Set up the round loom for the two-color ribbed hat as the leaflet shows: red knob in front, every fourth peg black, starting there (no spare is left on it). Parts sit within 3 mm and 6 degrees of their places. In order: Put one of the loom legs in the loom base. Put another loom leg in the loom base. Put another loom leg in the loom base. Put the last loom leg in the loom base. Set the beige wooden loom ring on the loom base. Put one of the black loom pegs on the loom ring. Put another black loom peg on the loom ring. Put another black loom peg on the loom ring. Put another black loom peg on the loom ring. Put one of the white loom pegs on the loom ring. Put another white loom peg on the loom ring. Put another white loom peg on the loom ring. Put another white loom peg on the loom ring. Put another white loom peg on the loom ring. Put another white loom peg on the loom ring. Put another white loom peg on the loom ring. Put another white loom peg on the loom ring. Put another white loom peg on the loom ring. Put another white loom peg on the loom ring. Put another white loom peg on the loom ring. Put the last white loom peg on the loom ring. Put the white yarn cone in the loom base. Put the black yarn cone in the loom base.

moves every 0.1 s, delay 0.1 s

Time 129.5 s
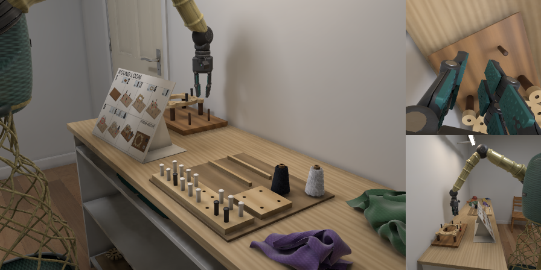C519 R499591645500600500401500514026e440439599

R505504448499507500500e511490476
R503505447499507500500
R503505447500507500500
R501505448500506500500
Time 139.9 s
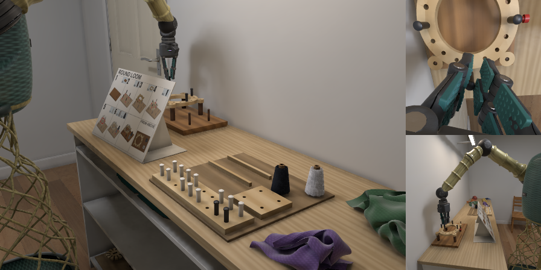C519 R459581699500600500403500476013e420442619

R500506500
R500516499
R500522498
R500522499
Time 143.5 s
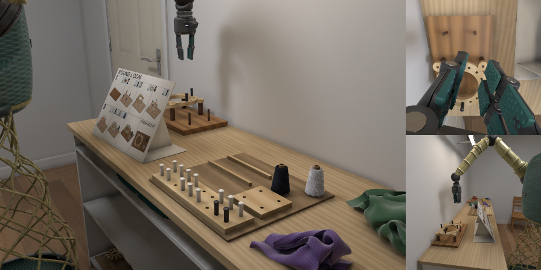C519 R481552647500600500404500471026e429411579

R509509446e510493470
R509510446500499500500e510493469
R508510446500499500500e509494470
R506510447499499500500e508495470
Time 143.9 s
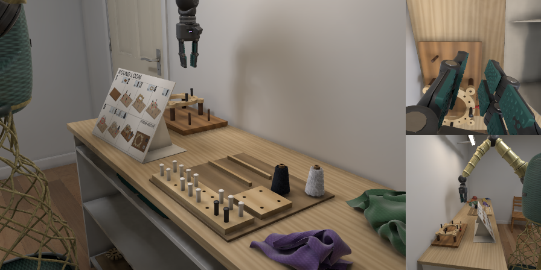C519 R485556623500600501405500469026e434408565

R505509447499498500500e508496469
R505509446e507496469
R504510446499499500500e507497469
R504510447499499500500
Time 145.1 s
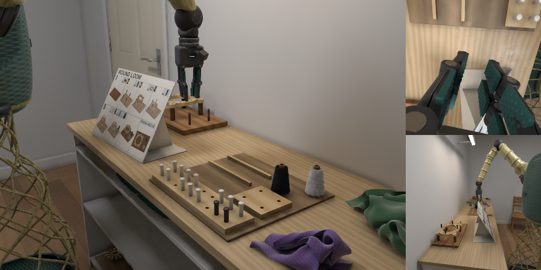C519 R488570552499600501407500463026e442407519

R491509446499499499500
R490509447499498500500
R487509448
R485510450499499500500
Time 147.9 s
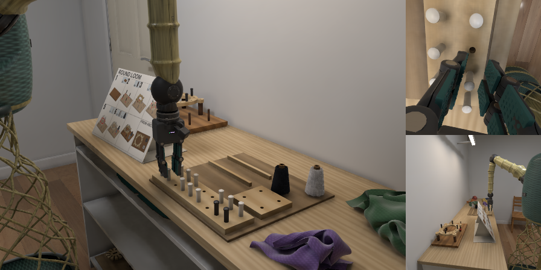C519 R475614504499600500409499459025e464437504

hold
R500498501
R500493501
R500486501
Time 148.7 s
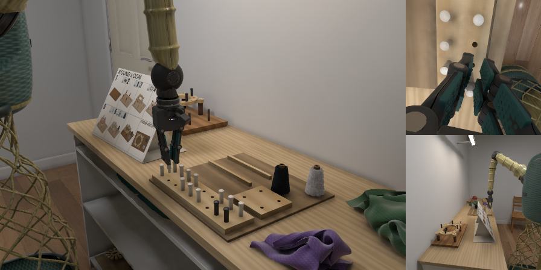C519 R476603505500600500409500460013e458428501

R520474535
R525487544
R526495549
R523496550e507504524
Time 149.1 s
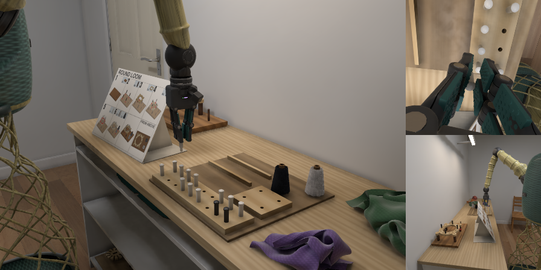C519 R486593522500600499409499459013e453421505

R519495551e506503524
R516494551
R515494553
R513495553501499500500
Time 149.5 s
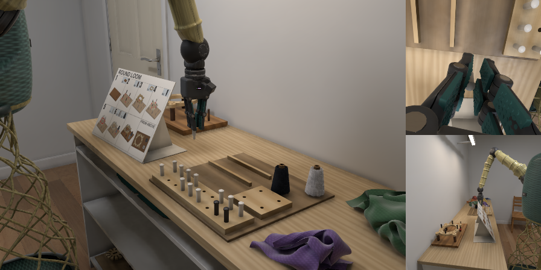C519 R494591544500600499409499459013e456422517

R511494553
R509494553e502504529
R508494554e501505530
R507495554e500506530
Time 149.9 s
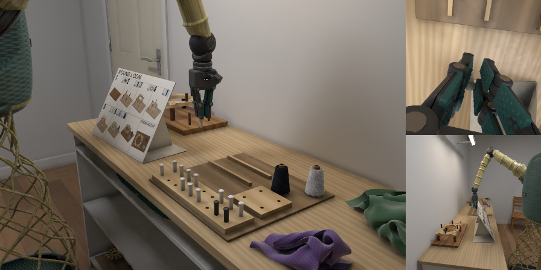C519 R499589567499600500409499458013e457424532

R506495554e499505530
R504495554500499499500e499506531
R504494555e498506531
R503495554e498507531
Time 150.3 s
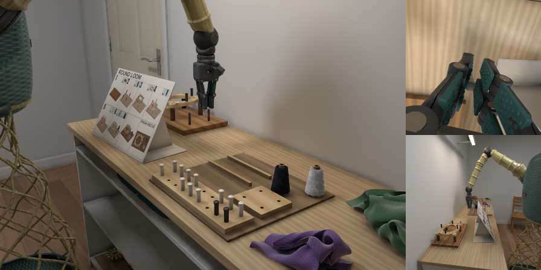C519 R502587591500600499410499457013e457426546

R502495554e497508530
R501495554501499500500e496509530
R500494554e495509530
R499494554e495510531
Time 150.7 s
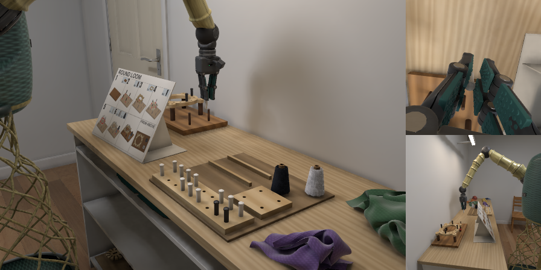C519 R503585615500600499410500457013e456430560

R498495554e494511531
R497495554e493511531
R495495554e492511531
R493495554e491512531
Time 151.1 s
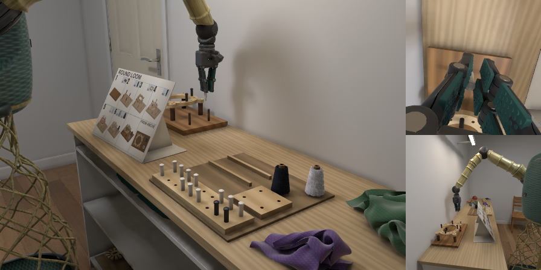C519 R502582639500600499410500456013e453434574

R490495553e490513530
R488495553501499500500
R486495552
R485495551
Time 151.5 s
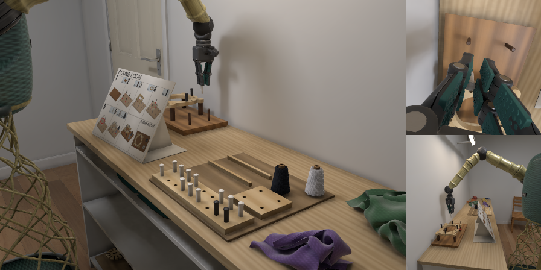C519 R498580662500600500410499456013e449440588

R482496551e486513530
R481497547e487513527
R485503534e490513521
R490508520e494512515
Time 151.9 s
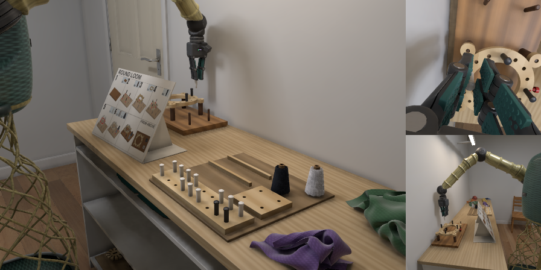C519 R491579684500600500410499456013e443446601

R496506508e499507506
Re501502501
hold
hold
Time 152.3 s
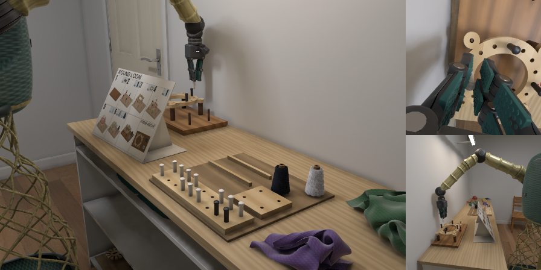C519 R489581687500600500410500456013e442449605

R499500500
hold
R500505500
R500515500
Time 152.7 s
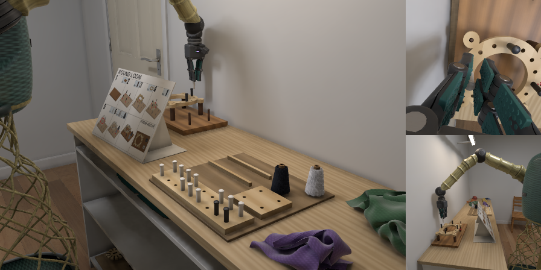C519 R489581687500600500410500456013e441449605

R499522501
R499522501
R499518500
R499512499500499499500
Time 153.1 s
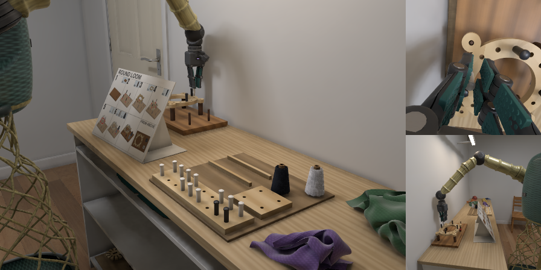C519 R489590687499600500410500456013e442454607

R499509500
R500509500500500500500e504507500
R500507500
hold
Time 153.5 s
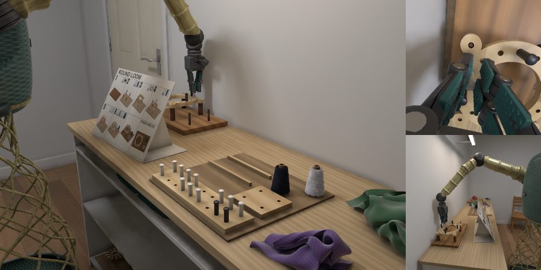C519 R489595687500600500411500455013e443458609

hold
R500500500
hold
hold
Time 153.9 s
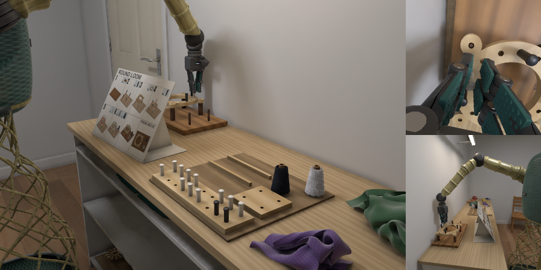C519 R489595687500600500411500455013e444458608

hold
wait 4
R500500500500500500510
R500500500500500500507
hold
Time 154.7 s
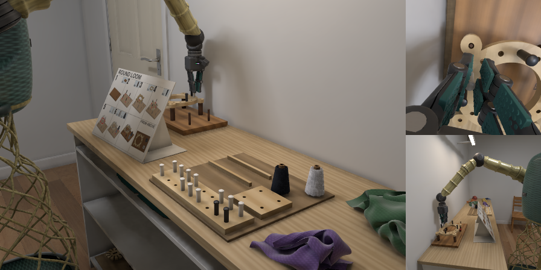C519 R489595687500600500411500455013e444458608

hold
R499497500
R499489500
R502481496500499500500
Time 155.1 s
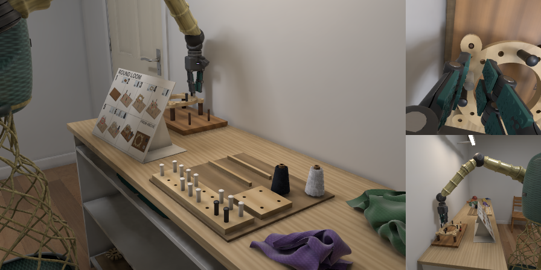C519 R489594687500600500411500455020e443458608

R510480481500495500500
R517485466500490500506
R521492456500487500500e520484465
R521498450499486500500e523488461
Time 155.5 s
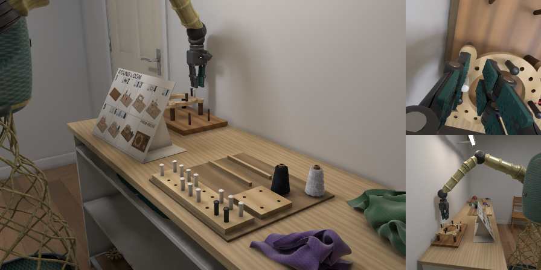C519 R493587679500600500414500448022e446450601

R518500449500485500500
R515501448500484500500
R512501447499484500500
R510501447499484501500
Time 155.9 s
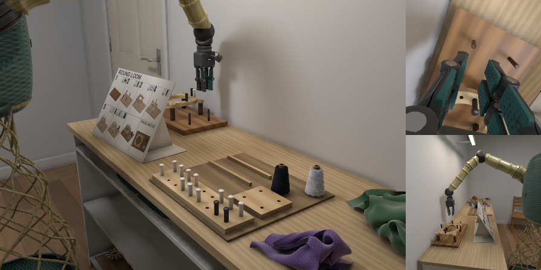C519 R501587657501600501429501430026e455445584

R508501446499484501500e517491456
R507501445500484500500e515490455
R504501445500484500500e512490456
R502500446499484500500e510492456
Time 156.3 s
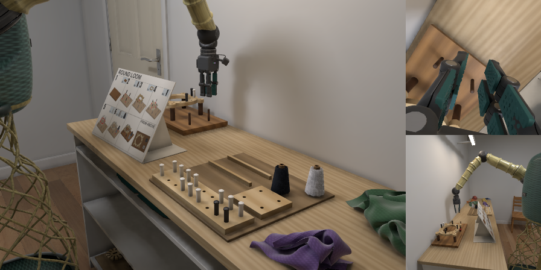C519 R504587633500600500448500415026e461440565

R500501446499484500500
R500501446500484500500
R498501446500484500500
R497501446499484500500e504495454
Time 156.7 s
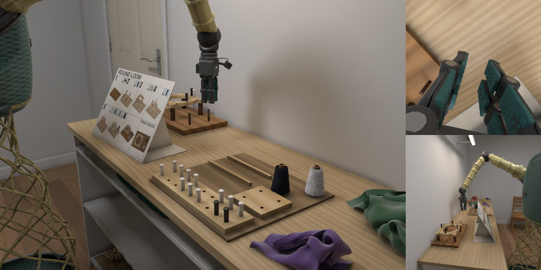C519 R505588609500600501471501404026e464436545

R496501446499484500500
R495501446499484500500
R493501446499483500500
R492501447499484500500e496498451
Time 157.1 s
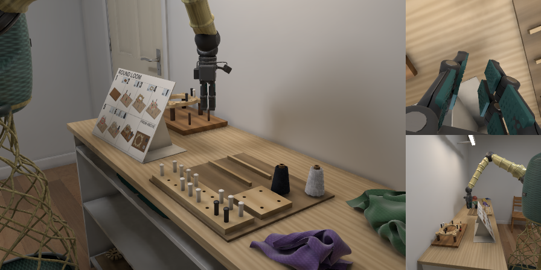C519 R503588585501600500495500400026e465433525

R491500447499484500500e495499449
R489501447500484501500e492498451
R486501448500484501500e489498454
R483501449499484500500e487498455
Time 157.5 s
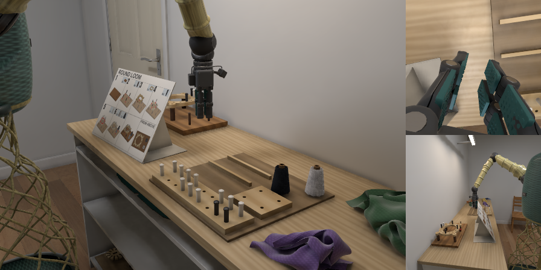C519 R499589561500600501520501402026e462432503

R479500450499485500500e485496457
R476502452499486500500e484495462
R474508455499486500500e486497470
R474516460499487500500e492501481
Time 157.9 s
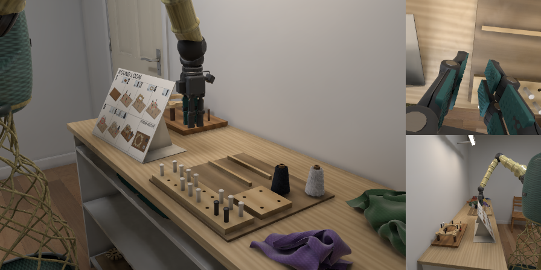C519 R490589539500600501542501409026e455431483

R480530470499491500500e506509498
R487539480499495500500e518518513
R493536490499497500500e519518518
R497524497e514514514
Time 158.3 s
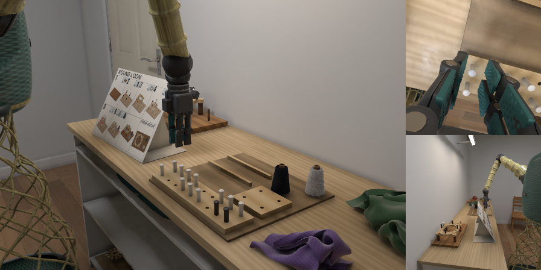C519 R481601526500600501555500417026e456435480

R499511500e508507508
hold
hold
hold
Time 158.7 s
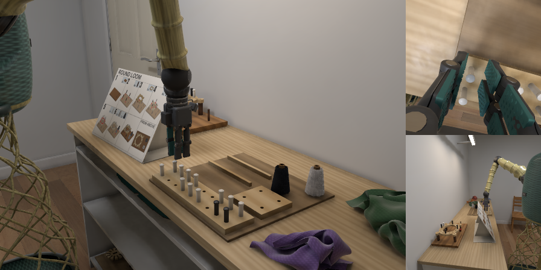C519 R480608525500600500556500417026e460439484

R500505500
R499511499
R499512500
R500510501
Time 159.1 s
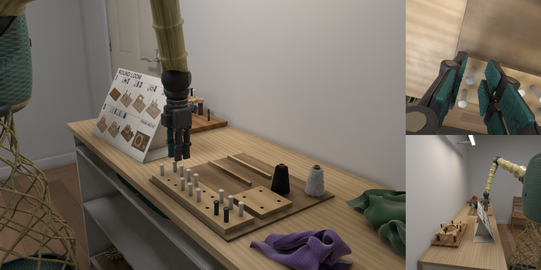C519 R480611524500600500556500417026e462441485

R499505500
R499501500
hold
hold
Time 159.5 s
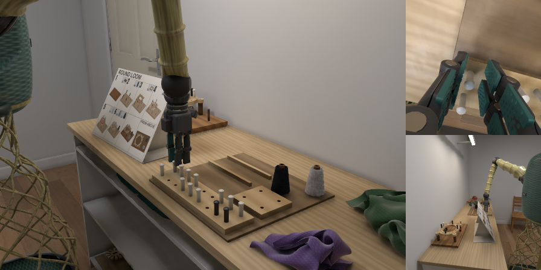C519 R480614524500600500556500417026e464443487

R500499501500500500481
hold
R499500500
R499500500
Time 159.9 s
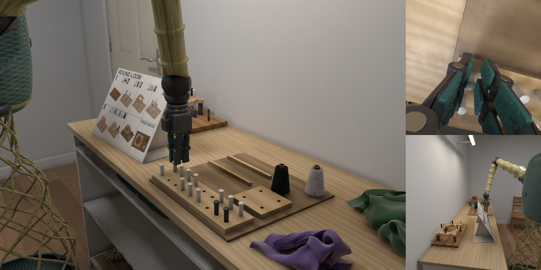C519 R481613525500600500556500417014e464443487

R499499500
R500494500
R500487501e492492492
R500479504499499500500e489488488
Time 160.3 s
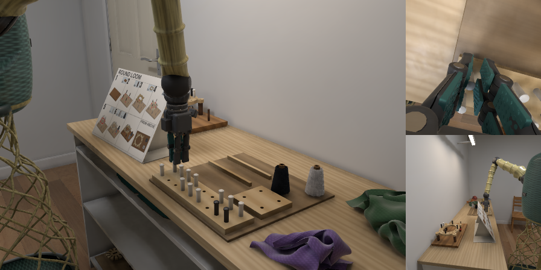C519 R481613524500600500556500417013e463442487

R502476509499498500500e489487491
R509479524500494500500
R515484540500490500500
R517488547500488501500e508505514
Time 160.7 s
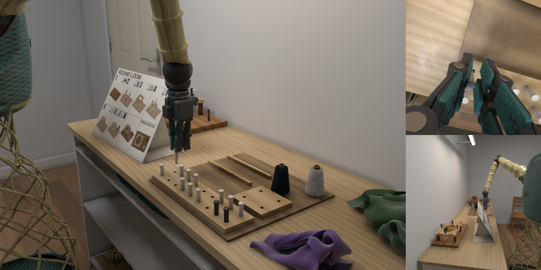C519 R482603530501600500560500420013e459437484

R515490550500488501500e510508515
R513490550501488500500e510508519
R511490551501487499500e510506523
R510490552501487499500e510506525
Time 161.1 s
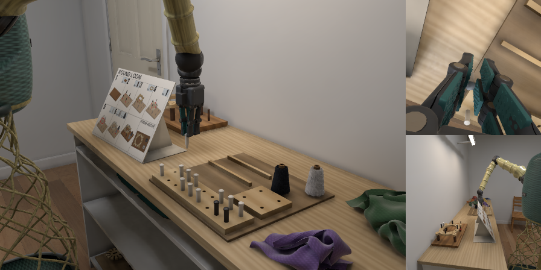C519 R489599551499600499573500432013e463439492

R508490552501487499500e509505527
R505490551501487500500e508505528
R504489552501487500500e507505530
R502490552500487500500e506505530
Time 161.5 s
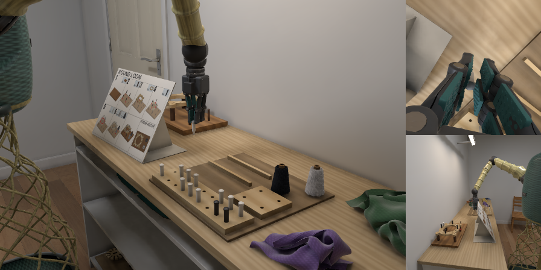C519 R493595573500600500586500448013e468442505

R500490553500486500500e506506531
R498490552501487500500e505505531
R496490552501487500500e503503532
R495490552501487499500e502505532
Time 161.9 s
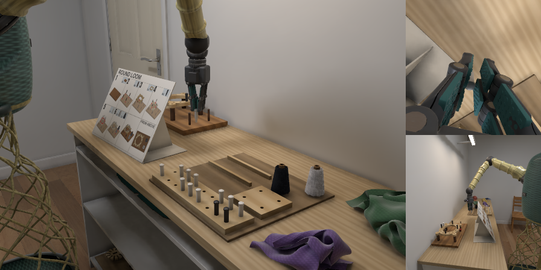C519 R494590596500600499594500467013e470444519

R493490552501487499500e502506532
R492490551500487500500
R492490551501487500500
R490490552501487500500
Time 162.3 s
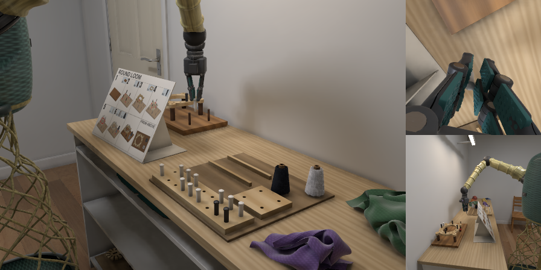C519 R491586619500600499599500486013e471446534

R490490552501486500500e499509533
R491490551500487500500e499511532
R491491551500487500500e497510533
R491491551501487500500e495510534
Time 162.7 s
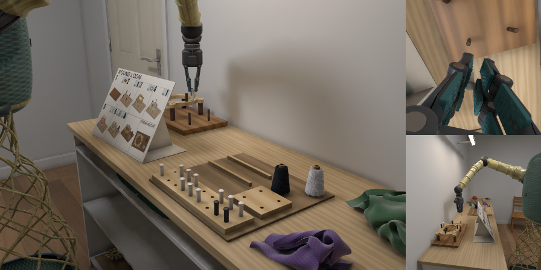C519 R487582642500600500600500507013e471449549

R490490551501487500500e494510534
R490490551501487499500e493511535
R491490551500487499500e492512536
R491491551500487500500e491514536
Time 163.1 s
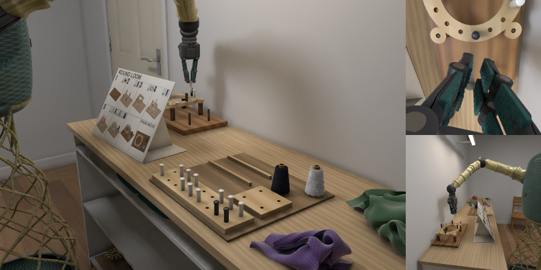C519 R484577665500600500596500527013e468454565

R491491551501487500500e490515536
R491492551501487499500e488515536
R490495551501487499500e487519538
R491504549501488500500
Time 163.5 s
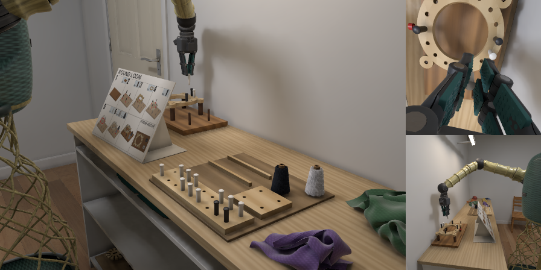C519 R480574687500600499589501545013e464461581

R492514544501489500500
R495519528501492499500
R498519513
R500511502
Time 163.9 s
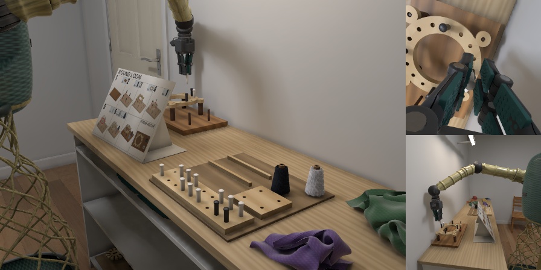C519 R477578705499600499581501559013e458472597

hold
R500500500500500500500
hold
R500502500
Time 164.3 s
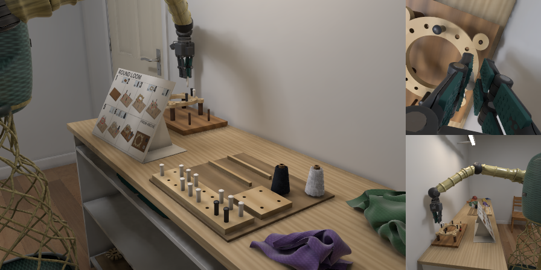C519 R477581706500600500580500559013e458473598

R500509500
R500519500
R500522500e502515503
R500520500e502514502
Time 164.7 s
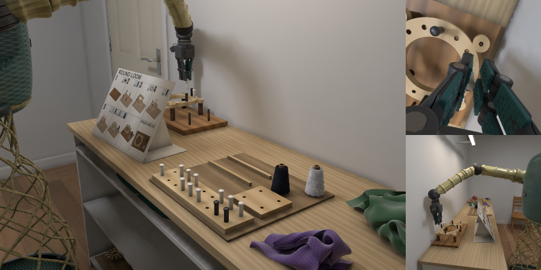C519 R477585706500600500580500560013e458476599

R500514499e501509502
R499510499e500506503
R499509500e500505501
R500509500e500505501
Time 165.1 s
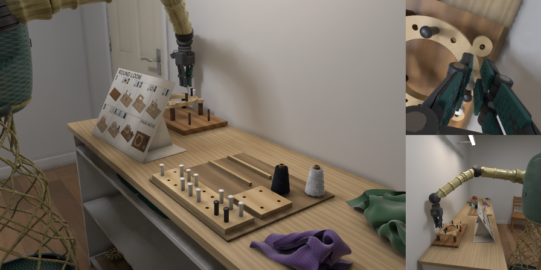C519 R477592706500600500580500559013e459481600

Re501504500
R500501500
hold
hold
